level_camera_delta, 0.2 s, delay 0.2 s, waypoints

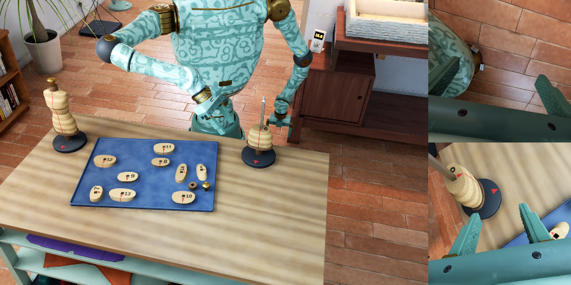R 41 853 1091, 60 76 -25, -47 8 -88, 56. L 355 1400 1721, 0 100 0, 98 0 -21, 110. Base. Camera 1862, 0 65 76, 100 0 0

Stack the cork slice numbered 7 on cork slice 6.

R438511474499518501500 L500500500 B500500500
